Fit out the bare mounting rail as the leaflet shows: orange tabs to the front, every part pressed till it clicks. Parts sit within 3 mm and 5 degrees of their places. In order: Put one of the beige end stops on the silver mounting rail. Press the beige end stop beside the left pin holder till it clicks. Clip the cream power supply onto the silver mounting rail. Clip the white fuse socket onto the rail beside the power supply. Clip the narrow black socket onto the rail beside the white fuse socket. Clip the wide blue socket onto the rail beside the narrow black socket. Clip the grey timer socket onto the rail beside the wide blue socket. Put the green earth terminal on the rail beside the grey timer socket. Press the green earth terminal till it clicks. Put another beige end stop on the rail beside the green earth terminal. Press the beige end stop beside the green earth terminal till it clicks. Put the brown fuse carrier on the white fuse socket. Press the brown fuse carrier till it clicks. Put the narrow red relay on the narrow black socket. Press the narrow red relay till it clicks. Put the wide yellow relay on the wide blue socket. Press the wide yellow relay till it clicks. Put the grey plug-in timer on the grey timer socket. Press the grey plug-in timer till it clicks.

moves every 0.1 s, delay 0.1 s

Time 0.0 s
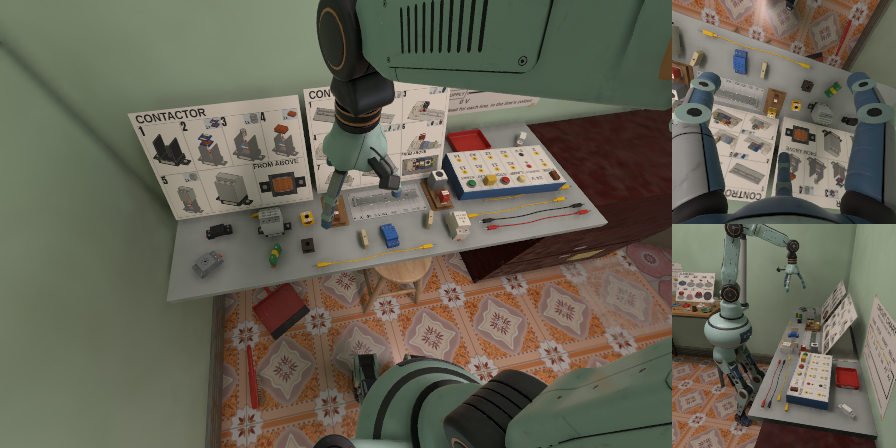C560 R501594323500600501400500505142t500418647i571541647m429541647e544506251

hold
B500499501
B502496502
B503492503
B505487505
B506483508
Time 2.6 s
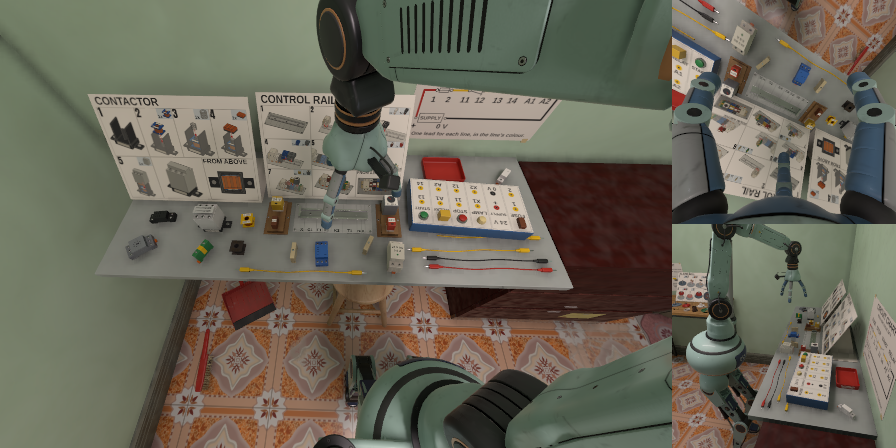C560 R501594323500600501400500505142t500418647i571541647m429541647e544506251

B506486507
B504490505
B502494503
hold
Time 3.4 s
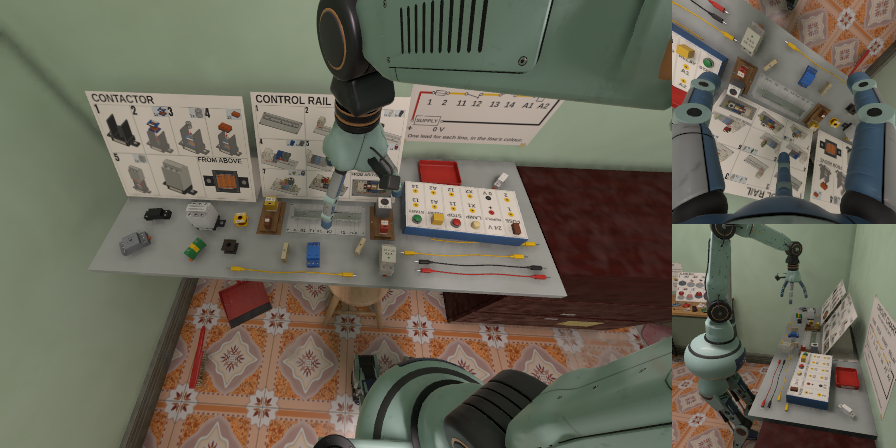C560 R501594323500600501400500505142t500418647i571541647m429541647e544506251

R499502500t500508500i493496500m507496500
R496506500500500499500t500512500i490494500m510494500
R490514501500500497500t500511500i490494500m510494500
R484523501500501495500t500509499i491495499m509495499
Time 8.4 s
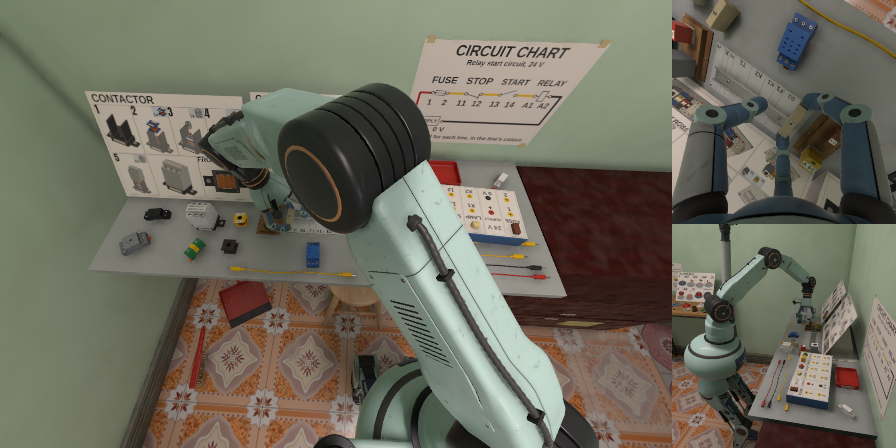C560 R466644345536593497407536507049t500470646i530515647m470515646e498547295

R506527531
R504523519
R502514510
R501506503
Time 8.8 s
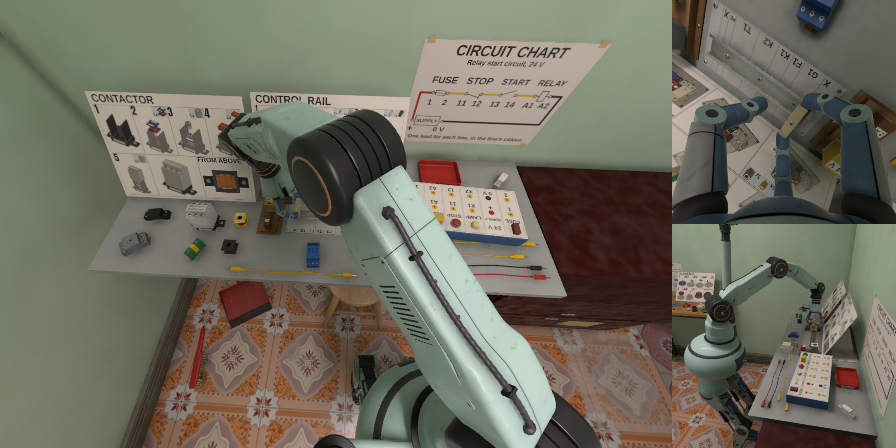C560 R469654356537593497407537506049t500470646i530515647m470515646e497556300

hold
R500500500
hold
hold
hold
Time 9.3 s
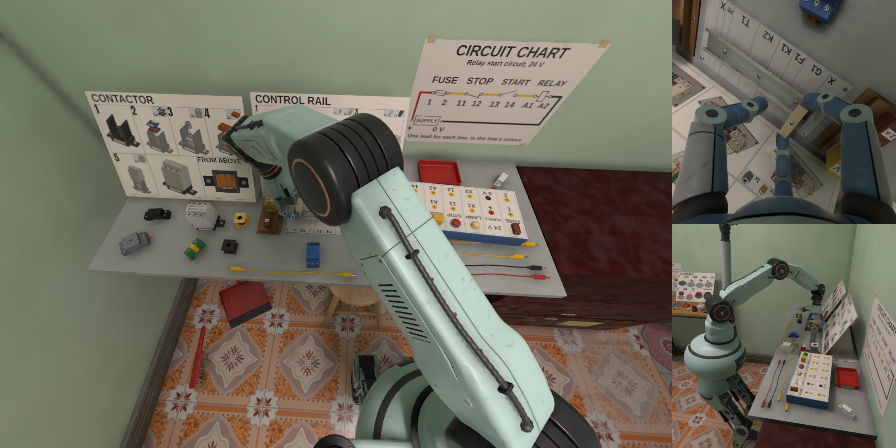C560 R469655357537593498407537506049t500470646i530515647m470515646e497557301

R497502499
R494503499500500501500
R494504499
R496504499
R498504500
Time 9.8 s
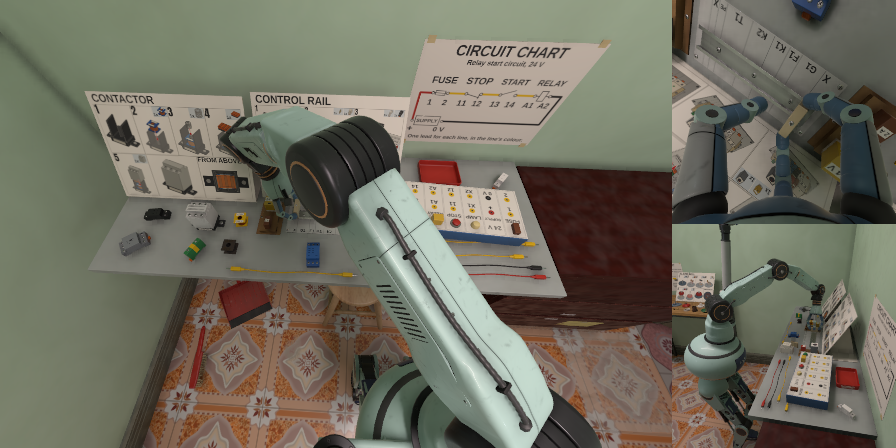C560 R467656357536593498407536506049t500470646i530515647m470515646e496558301

R498503500
R498502499
R498502498
R499502499
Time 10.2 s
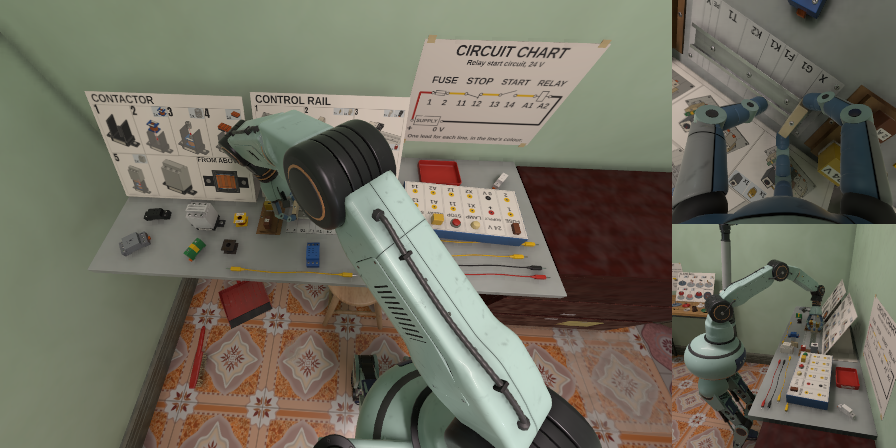C560 R466657357536593498407536506049t500470646i530515647m470515646e495559301

R500502500
hold
R500501500
hold
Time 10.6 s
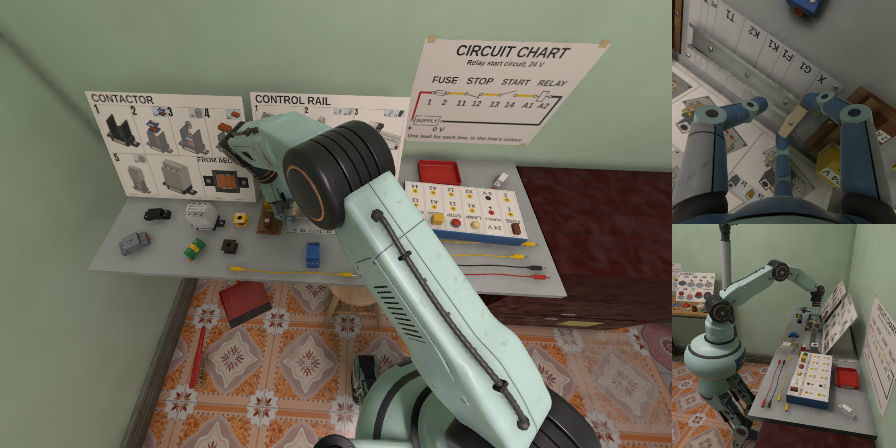C560 R466658356536593498407536506048t500470646i530515647m470515646e495559301

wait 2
R500501500t500498500i497501499m503501499
R500500500t500493501i502503500m499504500
R500498500499500501500t500490501i505505500m496505500
R500491500500500504500i505505500m496505500
R501486500501499509500t500506500i494498500m500502500
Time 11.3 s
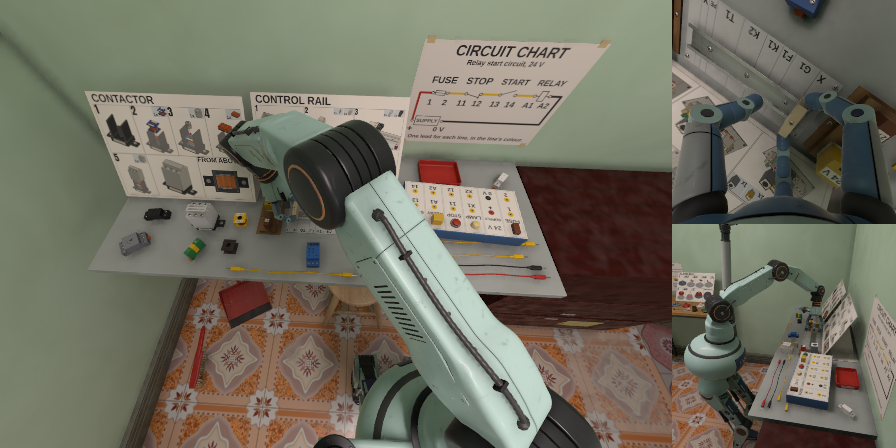C560 R466657356535594498407535506058t500463646i532518646m468518646e496559301

R502487500501499516500t500512500i490495500m500501500
R502493500500499521500t500512500m500500501
R502498501500500520500t500510500i490494500m499500500
R501500501501500516500t500502499i497498499m506496499
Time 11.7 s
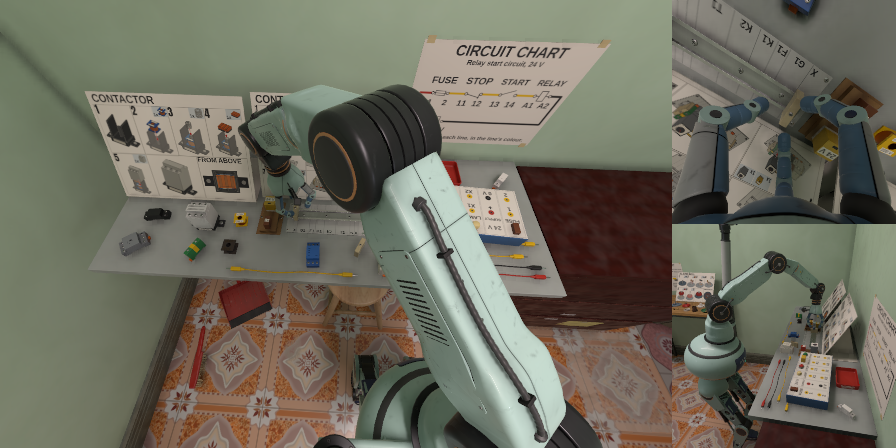C560 R466653357511599499401511505047t500473647i525514647m466520647e504547299

R500500501501500510500t500504500i497498500m505497500
R500500500i497499500m510494500
Rm510495500
R500501500t500503500i496498500m510494500
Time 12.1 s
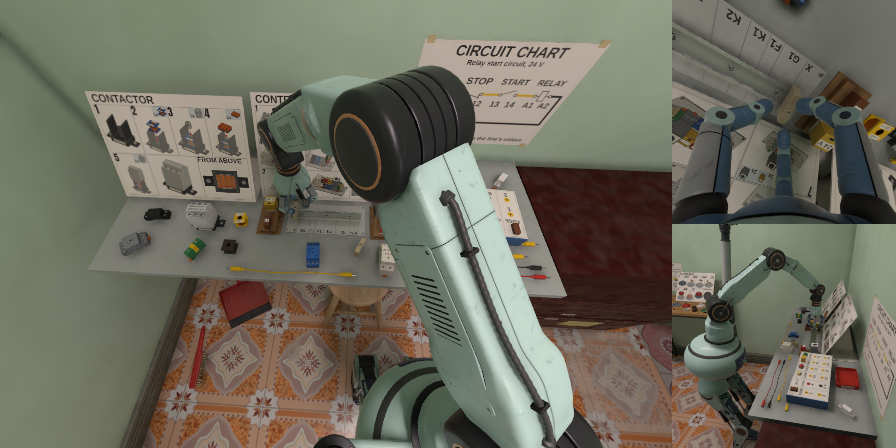C560 R466653357500600500400500505033t500478647i520512647m475514647e509543298

R500502500i497498499m502499499
R500503500t500505499i495497498m502499499
R500505500t500501500i499499500m501499500
R500507500t500503499i496498499m506497499
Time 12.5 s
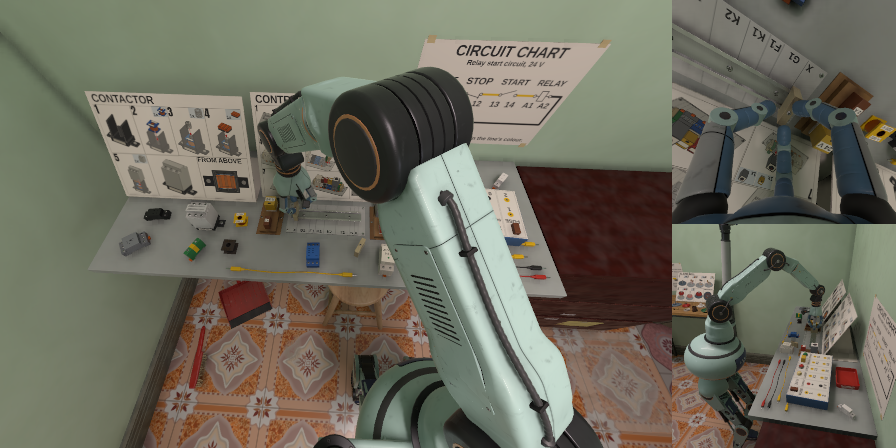C560 R466655357500600500400500505024t500482646i516509645m479512646e509543299

R499507500t500499501i501501502m502499501
R500509499i501501502m503499501
R500510499t500501500i500501501m501500500
Rt500499500i503502502m501500501
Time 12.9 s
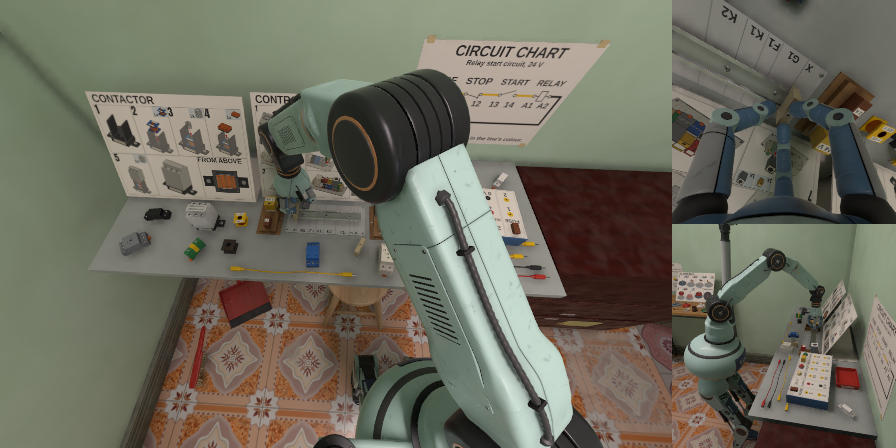C560 R465655357499600501400499505021t500481647i515507645m482510645e508544299

R501510499i503503502m501500502
Ri503504502
Ri503505503
Ri503505503m501500503
R501509499t500498500i505507503m498502503
R500503499499500499500i506508503
R500498499499500500500i506508503m496502503
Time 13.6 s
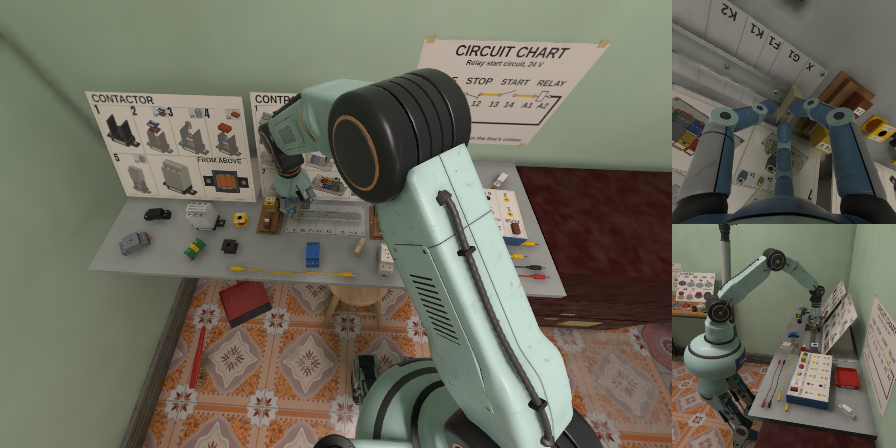C560 R465655358499600501400498505022t500480647i516507645m484510646e508544299

R502496498i506506503
R507495496500500500500
R519491489500501500500i499498499m500500499
R532486482t500495500i501498498m496502498
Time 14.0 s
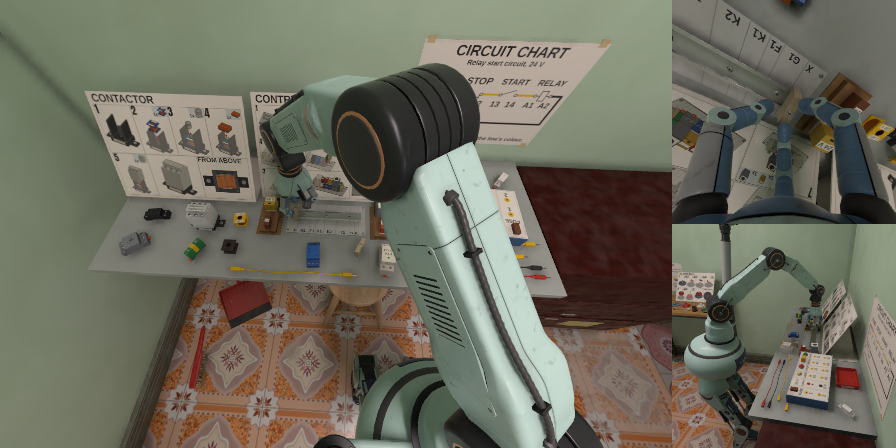C560 R468653356498600501400498505032t500478647i522515649m480512649e512539297

R545482474500502500500t500483500i511504498m486508498
R552482470t500482500i514507499m484509499
R555484468499502499500
R557487467499502499500
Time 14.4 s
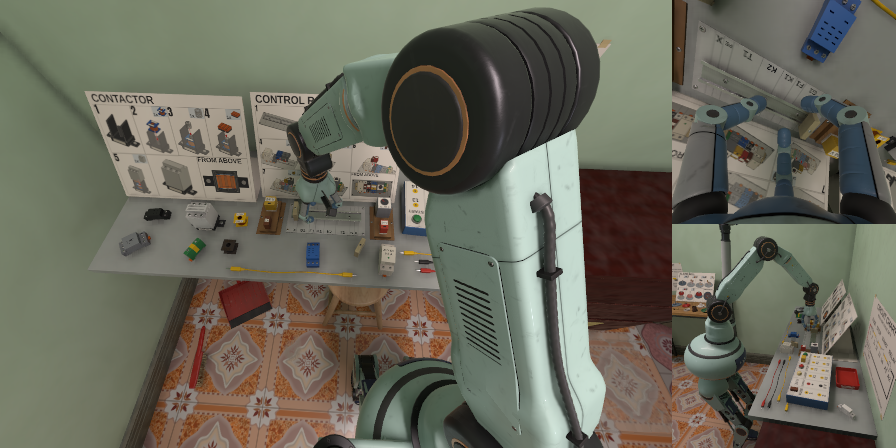C560 R484647346498600502400498507052t500465647i529517647m471517647e521528290

R556493467499502499500m498501500
R556498467499502499500
R555502468499502498500
R554505468499502498500
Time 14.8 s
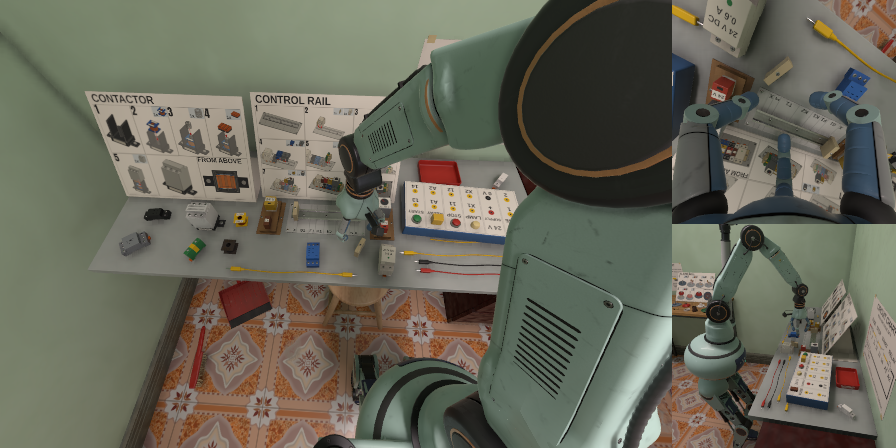C560 R512644330498600501401498511065t500460647i535520647m465520647e537515276

R547507472499502499500
R539508477499502499500
R524506487
R512504494
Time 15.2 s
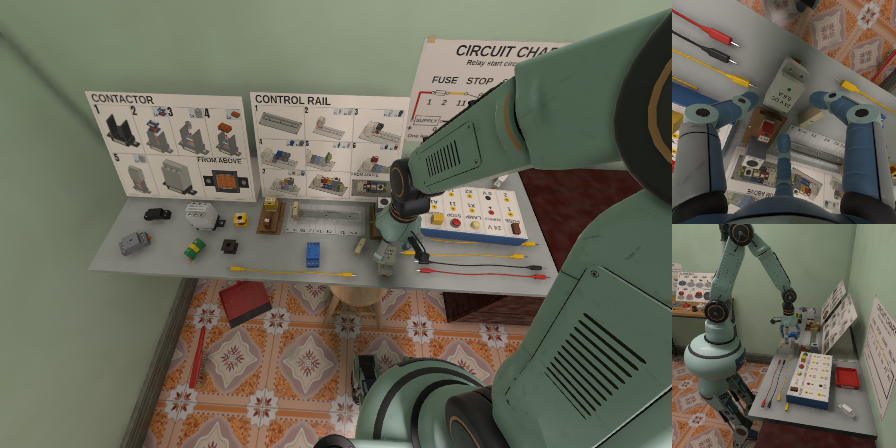C560 R530647320499600501401499513065t500460647i535521647m465520647e543512271

R504502498
hold
hold
R500504500
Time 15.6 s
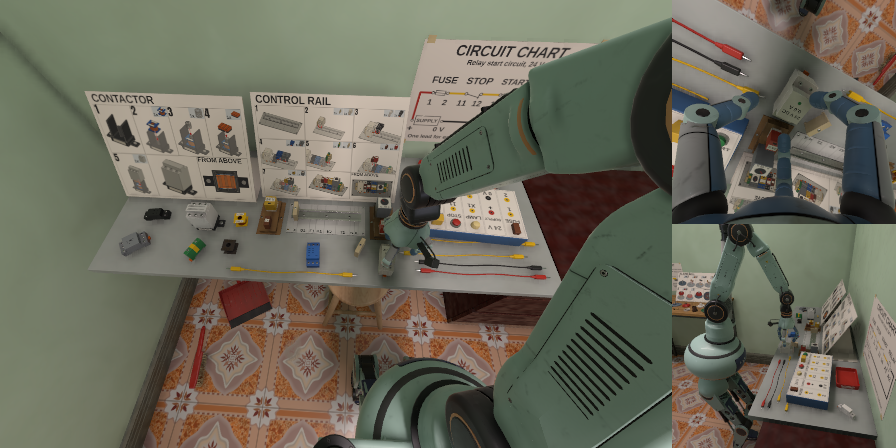C560 R532647319500600500401500513065t500460647i535521647m465520647e543512271

R500508499
R500511499
R500512499499501499500
R500512500
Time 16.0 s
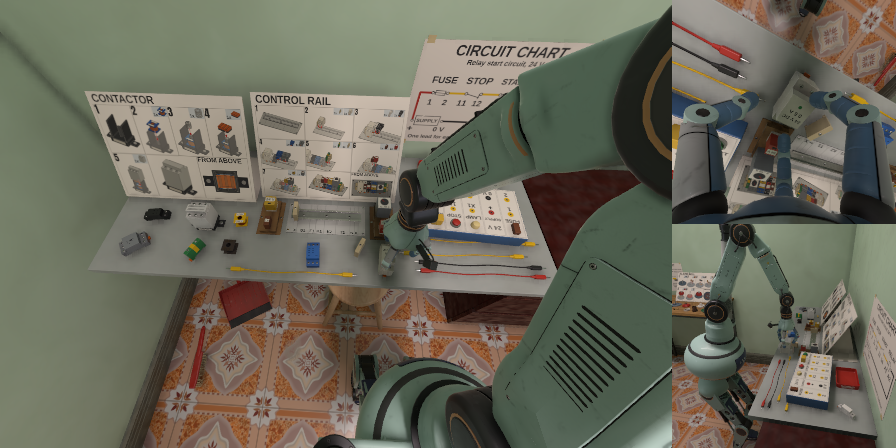C560 R532651318500600500401500513065t500460647i535521647m465520647e542514275

R500510500500500500500t500506500i495497500m505497500
R500506500t500502500i498499500m502499500
R500504500t500504499i494497499m505497499
Rt500505500i495497500m504497500
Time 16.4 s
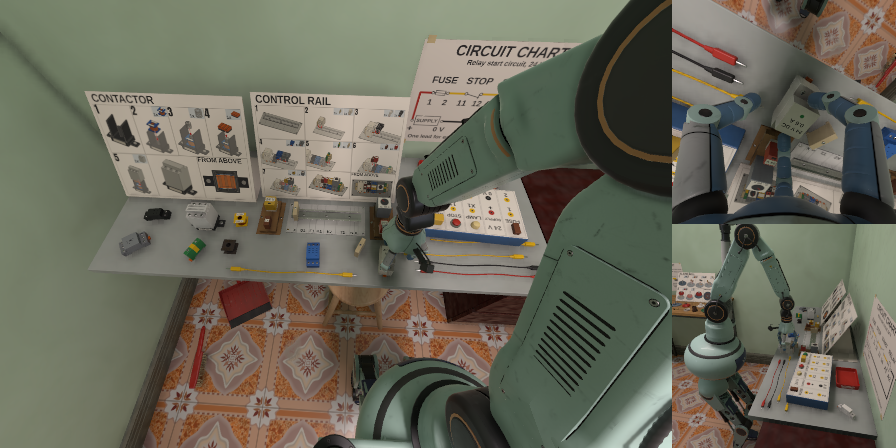C560 R532654318500600499401501514059t500463647i533519647m468519647e542516278

hold
Ri496498500m504498500
Rt500501500i499499500m501500500
Rt500503499i495497499m505498499
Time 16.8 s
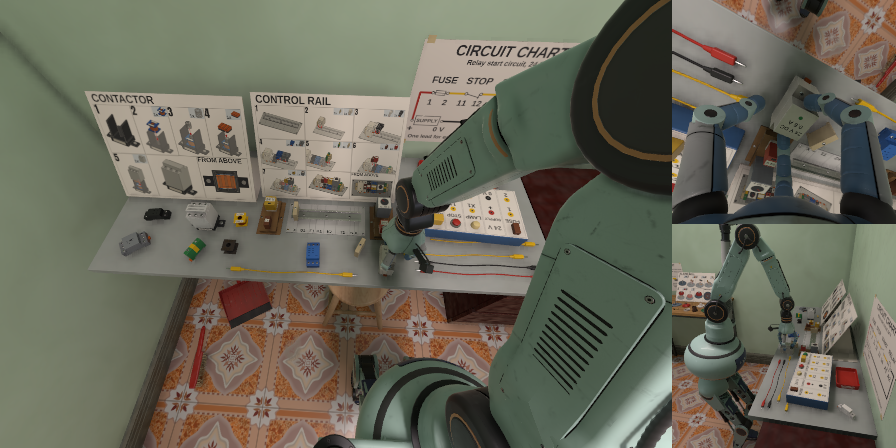C560 R532655318500600500401501514050t500468647i529517647m471517647e542516278

hold
Rt500504499i494497498m506497498
hold
R500499500
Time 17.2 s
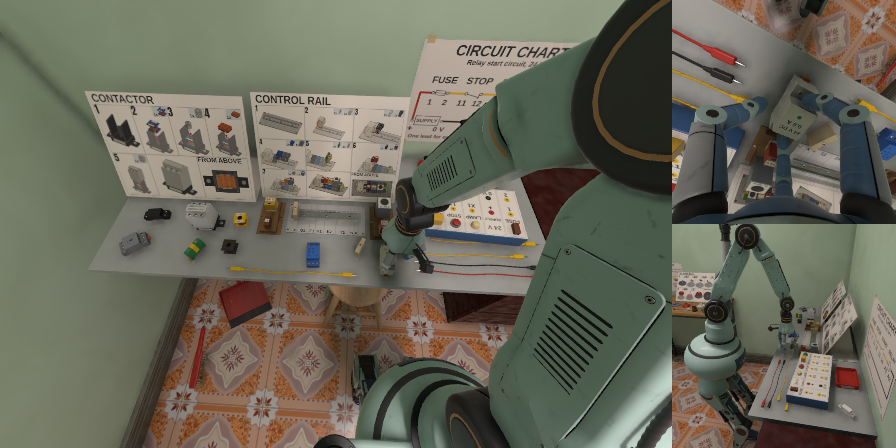C560 R532655318500600500401501514046t500471646i528515646m471515646e542516278

R500496500
R499491500
R497481501
R493472504
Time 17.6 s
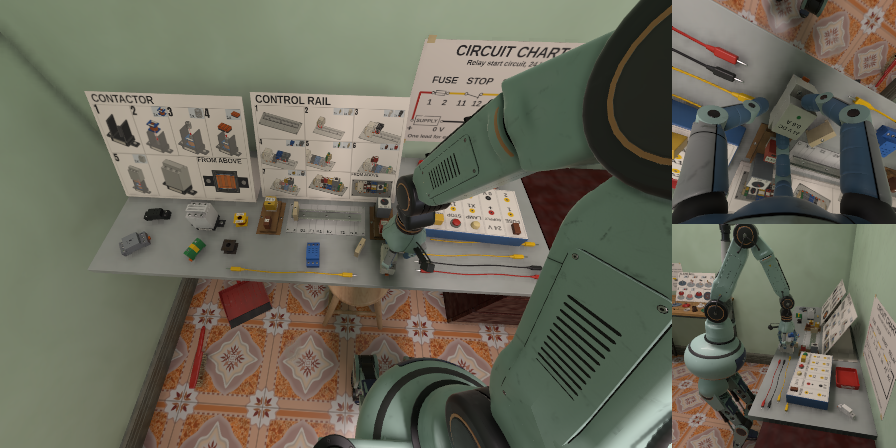C560 R532650318501600500401501514045t500472646i528514646m471515646e542514274

R484473511500499500500
R473480518
R462490525500499500500
R456497530500498500500
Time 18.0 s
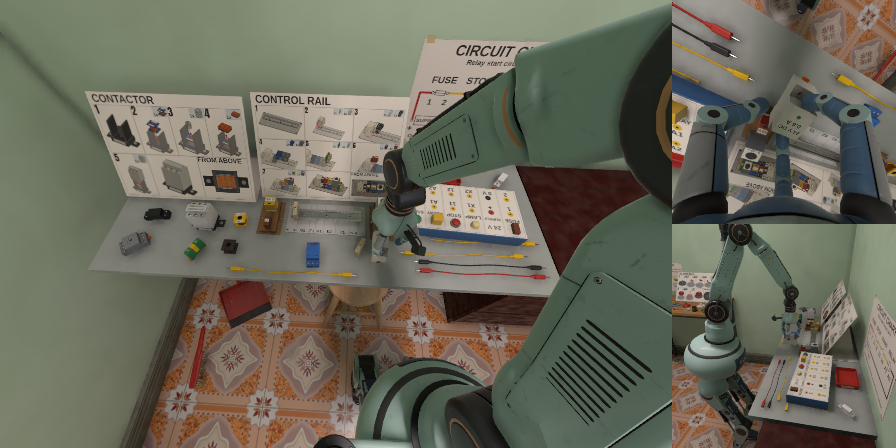C560 R521642326501600500401501513045t500472646i528514646m471514646e539513272

R454500531
R452500532500498501500
R451500532500498501500
R451501532501498501500
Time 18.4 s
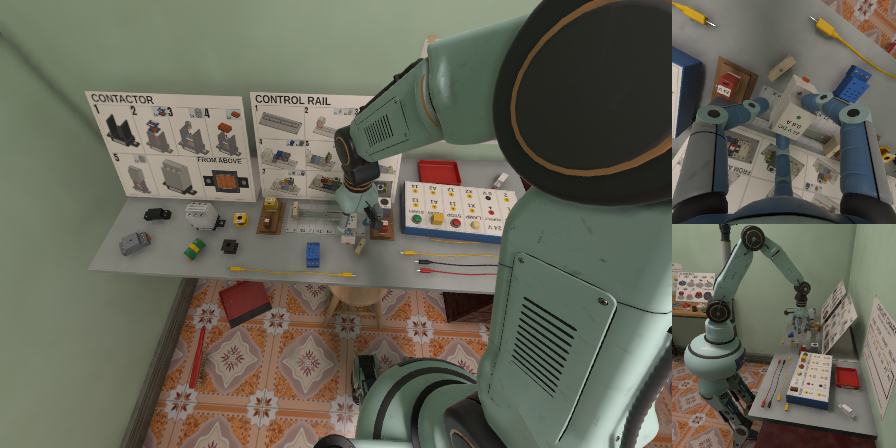C560 R500641339501600499400501510045t500472646i528514646m471514646e529520282

R452503532501498501500
R455505531501498501500
R461512527
R468519521501499501500
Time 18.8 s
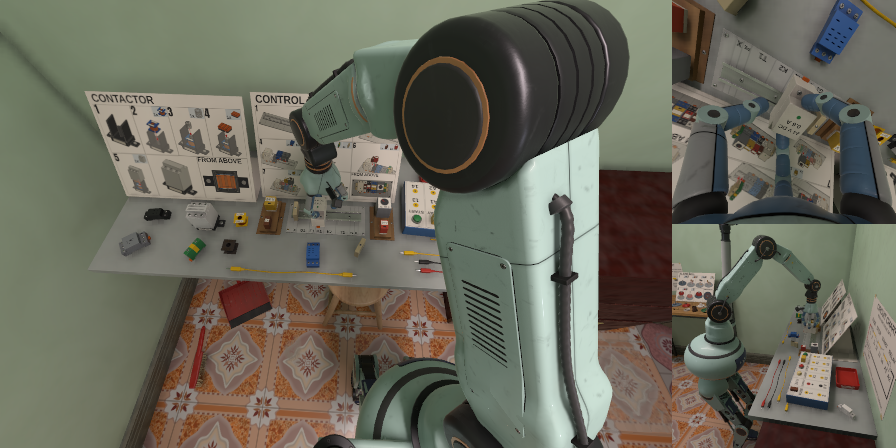C560 R483643351501600500400501507045t500472646i528514646m471514646e521528290

R479518513
R489511507500499501500
R497505503
hold
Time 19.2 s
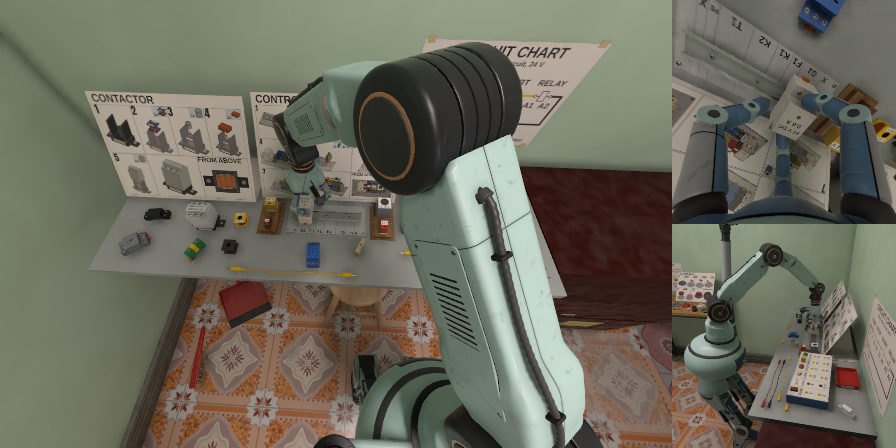C560 R475650356501600499400501506045t500472646i528514646m471514646e514537296

hold
hold
R499501501501501500500
R497502502
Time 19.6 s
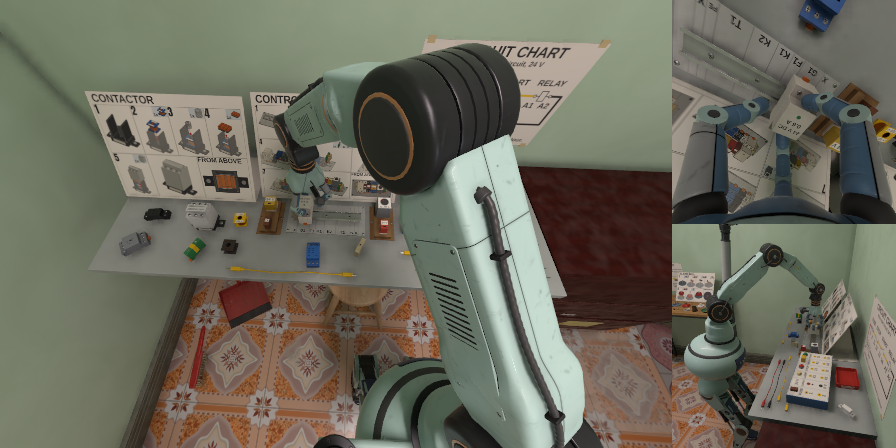C560 R475650356500600500400500506045t500472646i528514646m471514646e514537296

R497503502501501501500
R498503501
R498503500
R497503499
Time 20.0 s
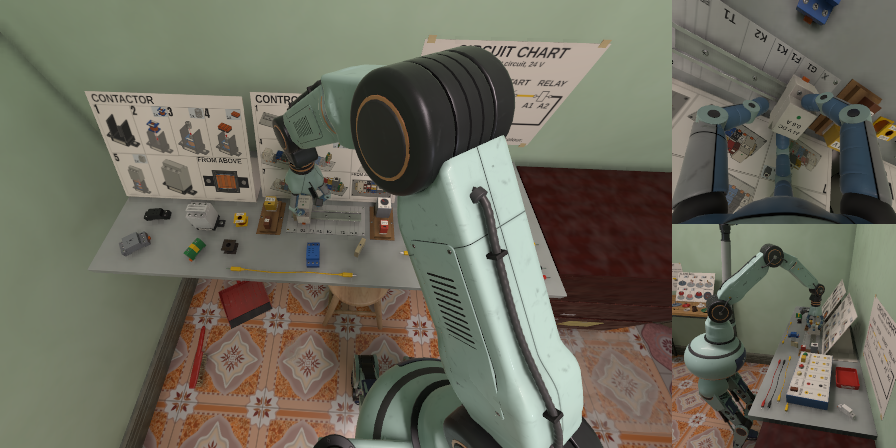C560 R474651356499600501400499507045t500472646i528514646m471514646e514538297

R498503498
R499502498
R499502499
R500502500
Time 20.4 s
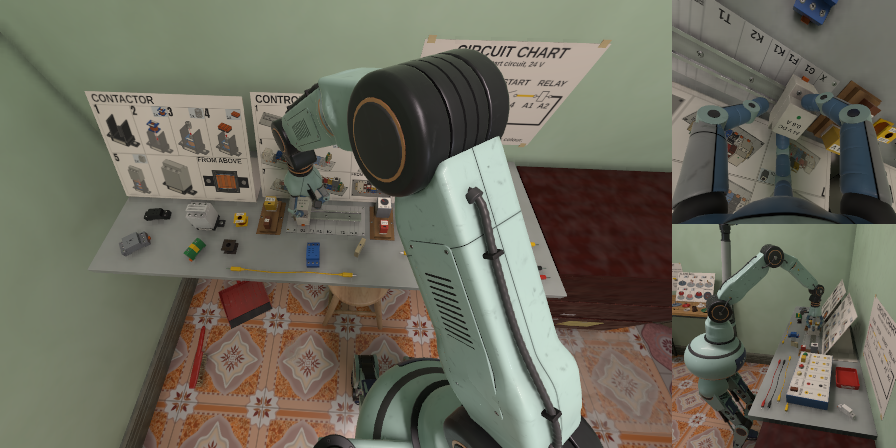C560 R473652356500600501400499507045t500472646i528514646m471514646e513539297

R500504501
R500506501
R500507500
R500508500
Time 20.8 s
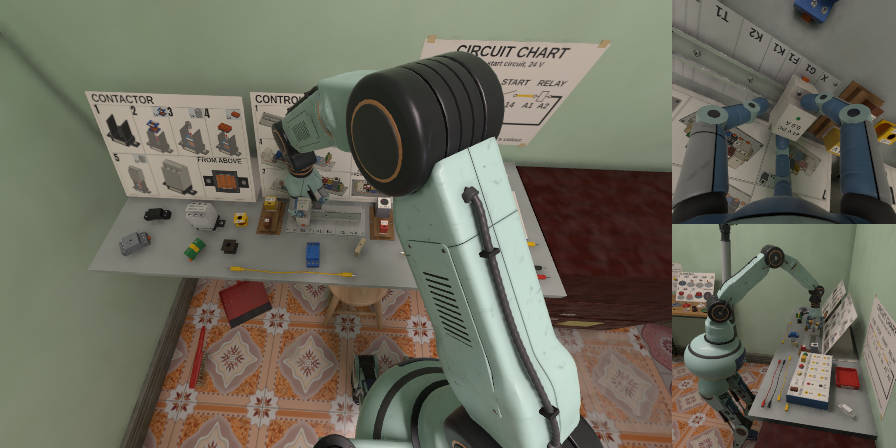C560 R473654356499600501400499507044t500472646i528513645m471514645e513540298

R500508500m505500500
R500509500
R501509499
hold
hold
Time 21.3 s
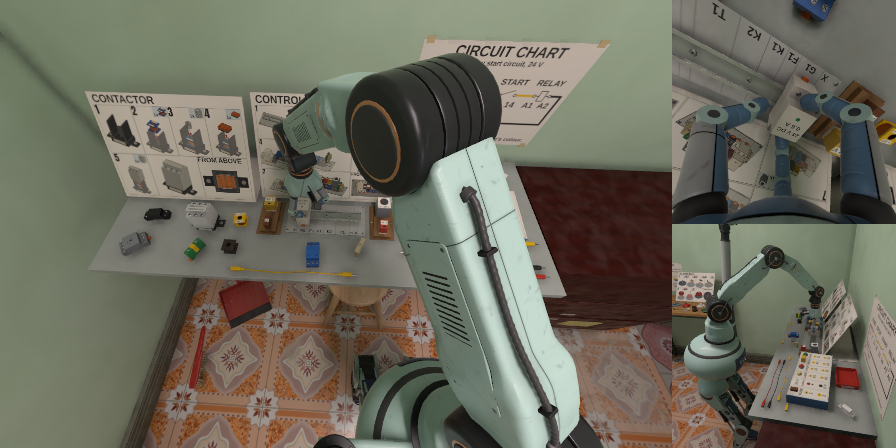C560 R472654357498600501400498507044t500472646i528513645m471513645e513540298

R501504500
R500500500500500499500
R500498500t500497500i498502500m503501500
R500496500501500500500t500493501i502504501m499504501
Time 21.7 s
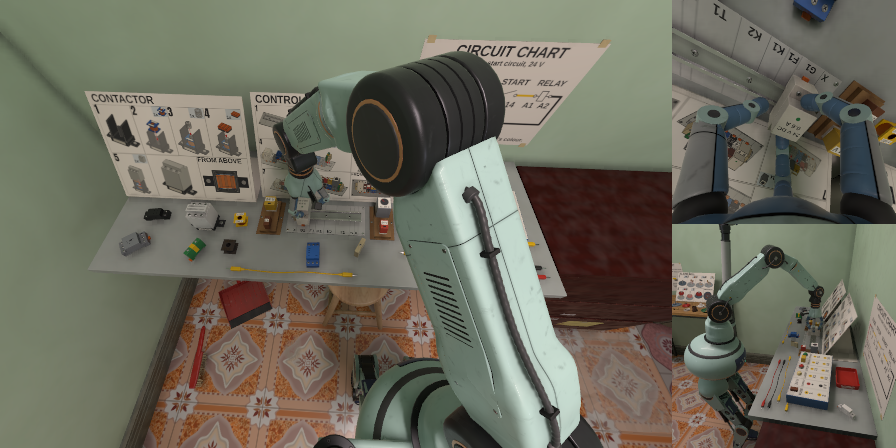C560 R473654356499600502400499507045t500472646i528513645m471514646e513539297

R500494500t500490501i505506501m496505500
R500489500m496505500
R503479500m496503500
R509469501499501500500t500500501i500501500m500501500
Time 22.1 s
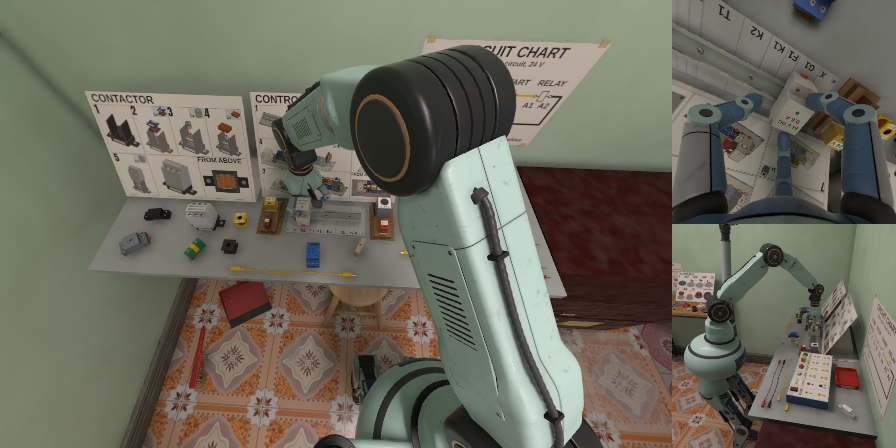C560 R473649356499600503400498507059t500462646i533519646m467519646e514536295

R522465504499503501500t500501500i499500500m501499500
R537469507500505502500m501499500
R551480509500507502500
R559491511500508503500
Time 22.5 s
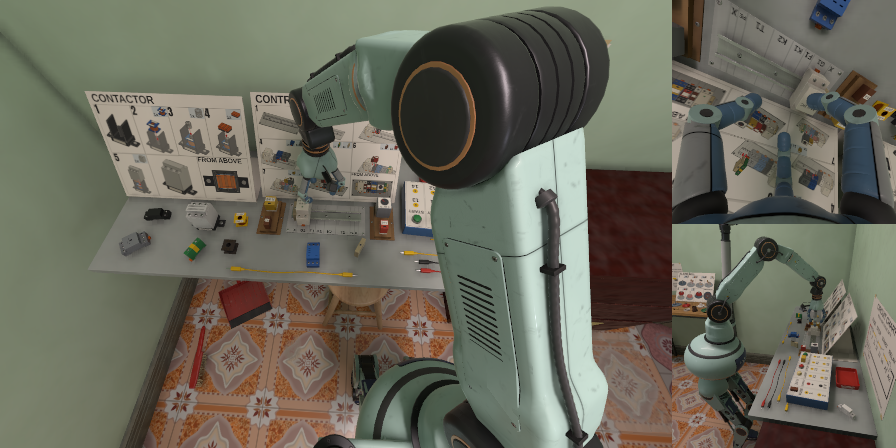C560 R488636359496600503401496514058t500463647i532519646m468518646e524528291

R564497512500508503500
R564499512500509502500
R564500512500509502500
R564500512501509502500
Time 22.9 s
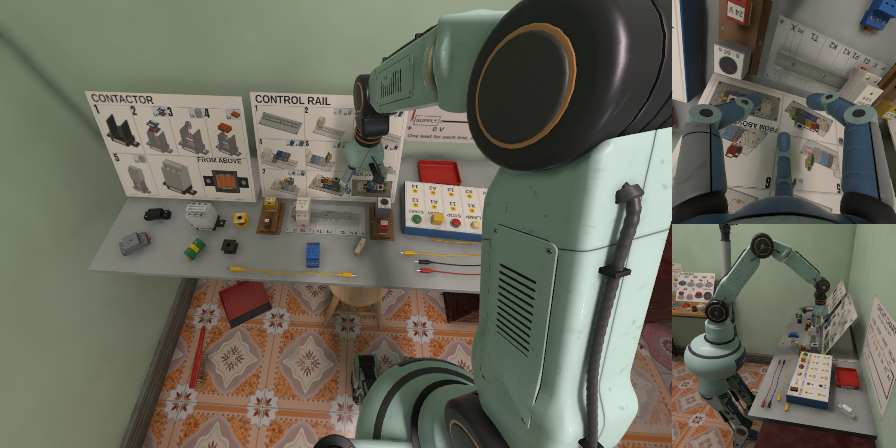C560 R515635364492600503404491527058t500463647i532519646m468518646e537525291

R565500512501509502500
R564500512501508502500
R564501512501508502500
R564501512501509502500
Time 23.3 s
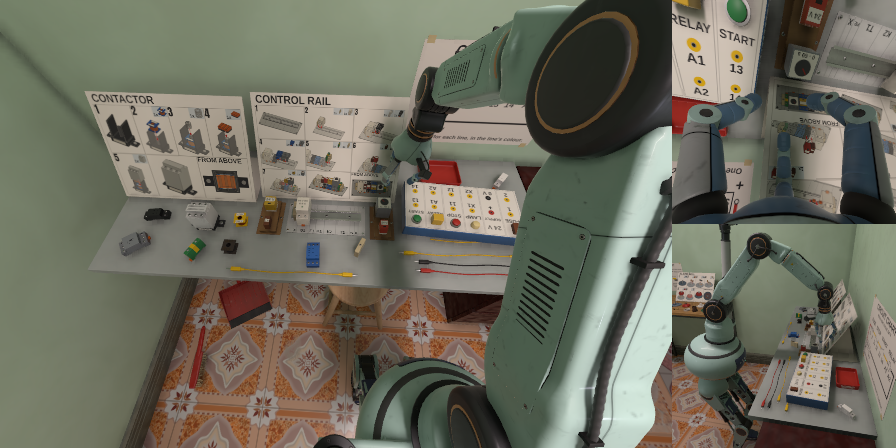C560 R543635370488599506409487538058t500463647i532519646m468518646e549526293

R564500512501509502500
R563500512501509502500
R564500512502509502500
R565501512502509502500
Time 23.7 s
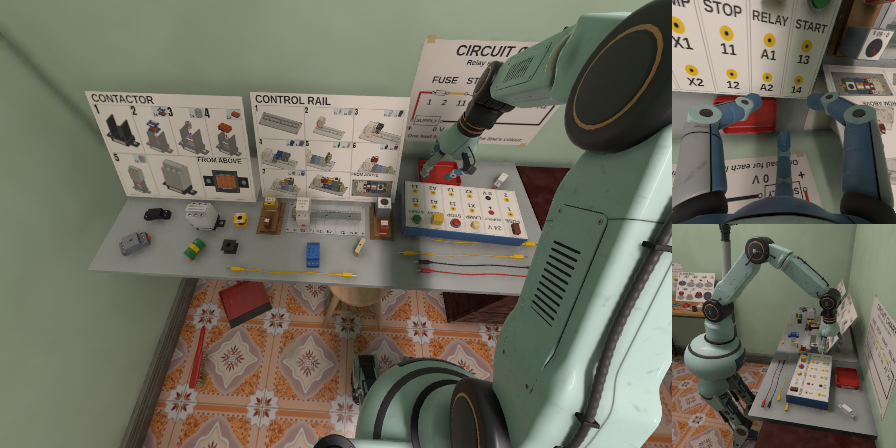C560 R571635375485598509415483550058t500463647i532519646m468518646e562530296

R564500512502508502500
R564501512501509502500
R563502512502509502500
R564504512502509502500
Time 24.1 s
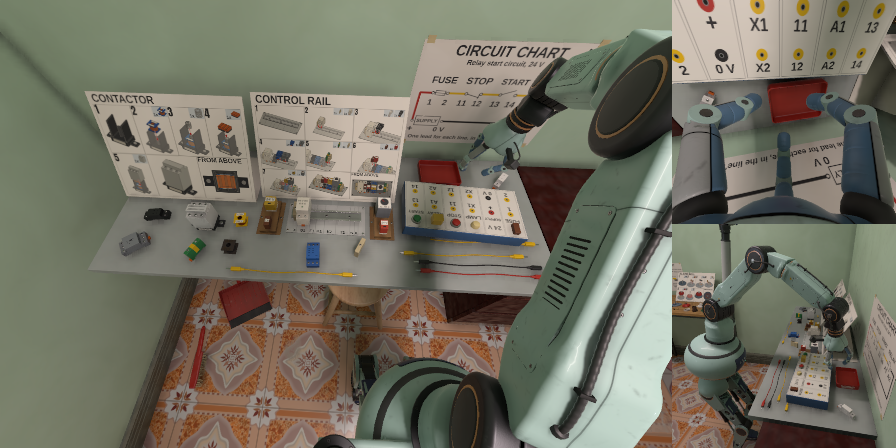C560 R599636380483598513423478560058t500463647i532519646m468518646e575539300

R564513512502508501500
R563525512502508501500
R553532511502508501500
R542533508502506501500
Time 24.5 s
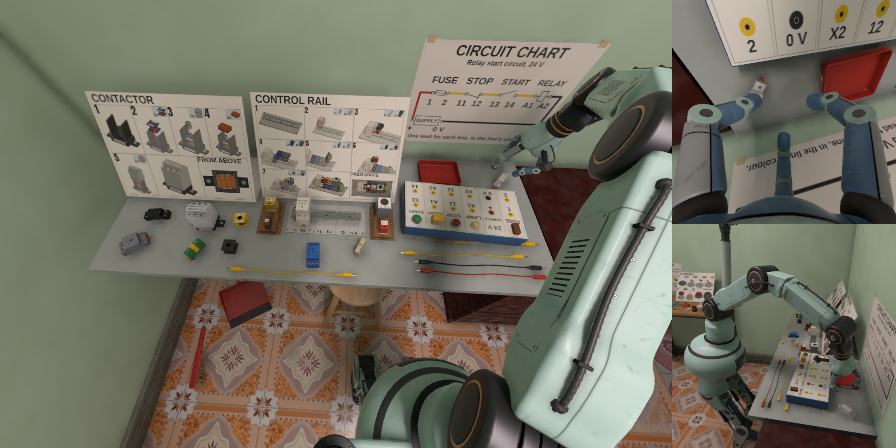C560 R625644385482597517432475569058t500463647i532519646m468518646e591557305

R527525505502504500500
R514515503
R504506502
hold
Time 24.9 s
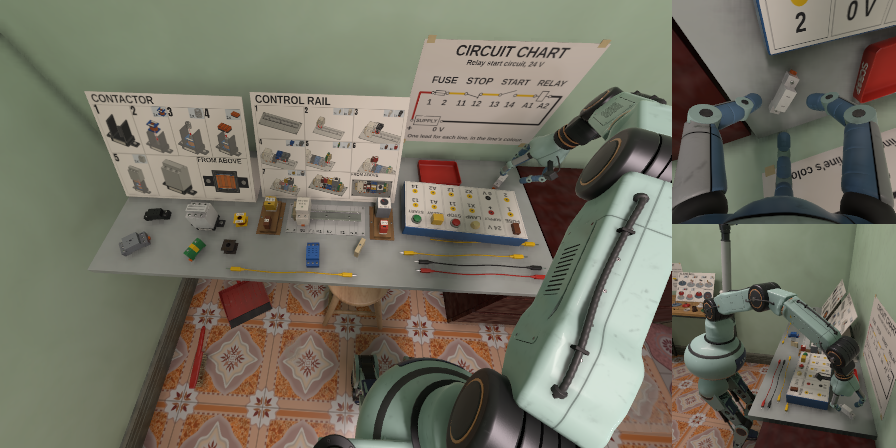C560 R633652387482597519434474571058t500463647i532519646m468518646e596567307

hold
hold
R501504499500499500500
R502509499500497500500
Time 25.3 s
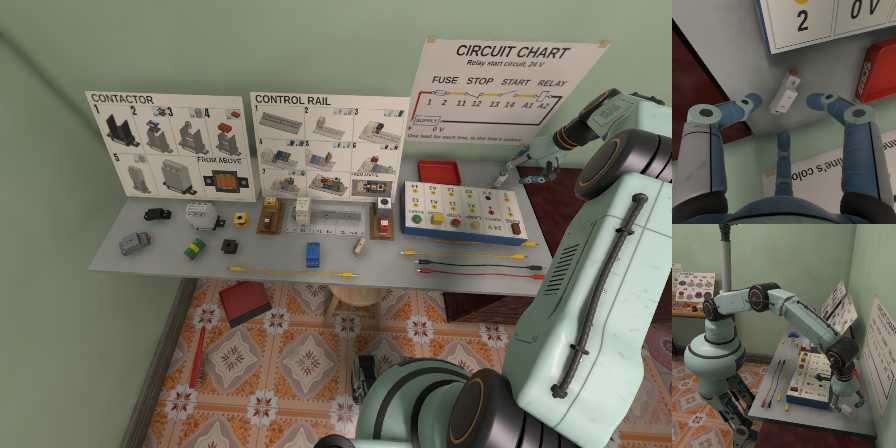C560 R633652387483597519434474570058t500463647i532519646m468518646e596567307

R503514499500497500500
R502516500500497500500
R501516500
R500513500t500506500i495497500m505497500
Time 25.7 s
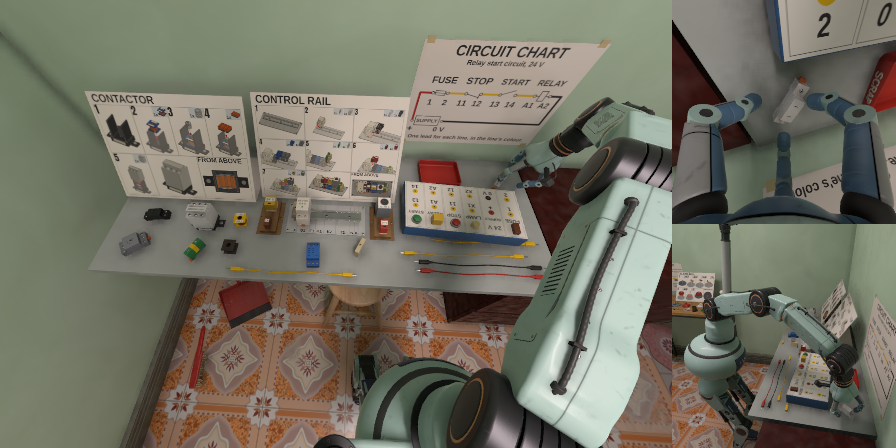C560 R634658387482597518431474567058t500463647i532519646m468518646e597571307

R500508500t500501500i499499500m501499500
R500505500t500504499i495497499m505497499
Rt500505500i496497500m504498500
Rt500504500i496498500
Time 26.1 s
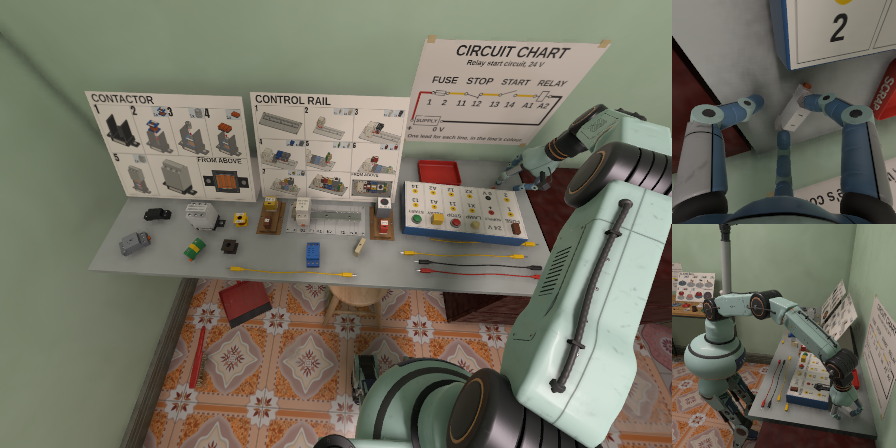C560 R634661387482597518431474567048t500468646i528516646m472516646e598573308

R500500500t500504501i497498501m503499501
Rt500504500i496498500m503498500
Ri496498500m504498500
Rt500502499i496498499m504498499
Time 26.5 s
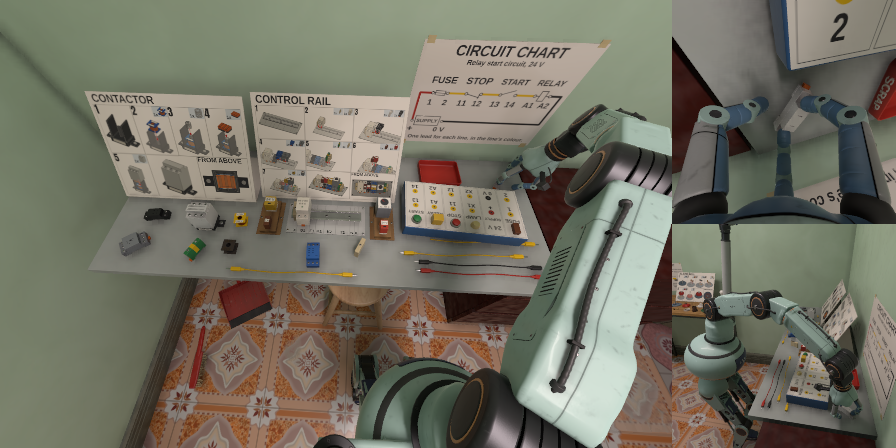C560 R634661387482597519431474567041t500473647i525514647m474514647e598573308

Rt500501499i496498498m505498498
Rt500501499
hold
Rm504499499
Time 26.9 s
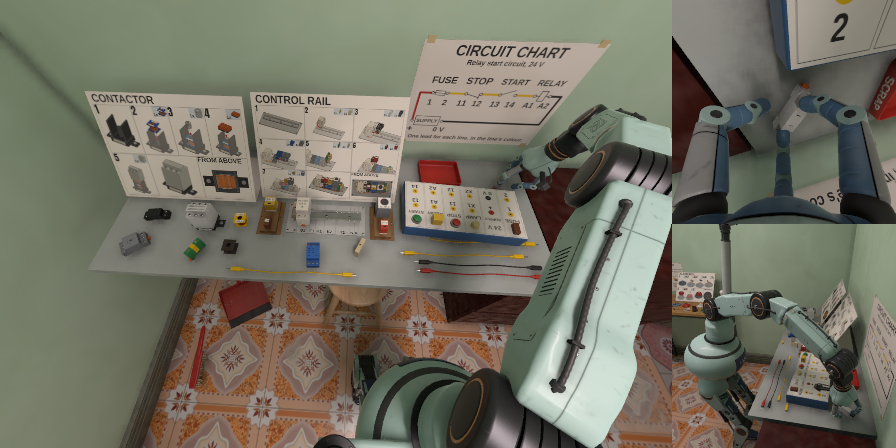C560 R634661387482597518431474567039t500474645i525513646m475513646e598573308

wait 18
R500496500
R500491500
R497479499
R492468498500499500500
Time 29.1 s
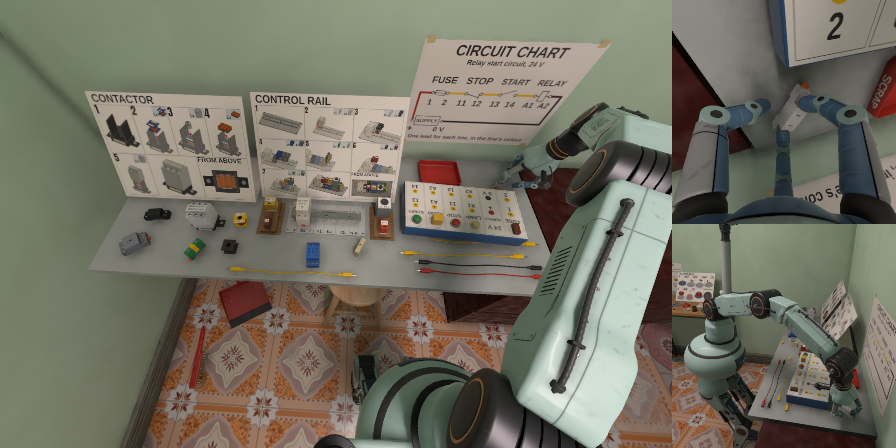C560 R634659387482597519431474567039t500474645i525513646m475513646e597570307

R479458496500497500500
R465457494499495500500
R452463491499494501500
R443473489499492501500
